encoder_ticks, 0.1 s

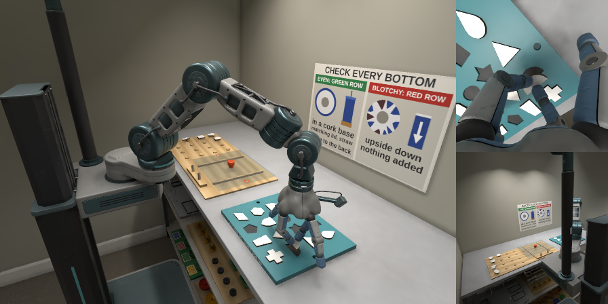R joints 59 -8 40 86 0 54 129, 428 -490 58, 0 0 -100, -100 0 0, 5, tips 0 -11 157, 98 0 156, 0 13 157, -109 0 150. Torso joints 588. Base. Camera 25 -924 558, 39 83 -40, 90 -43 -1
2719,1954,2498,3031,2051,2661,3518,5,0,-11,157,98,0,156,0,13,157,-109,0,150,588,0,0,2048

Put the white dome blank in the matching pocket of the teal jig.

2718,1954,2500,3032,2051,2659,3519,0,0,-2,152,98,0,156,0,-2,149,-110,0,150,588,0,0,2048
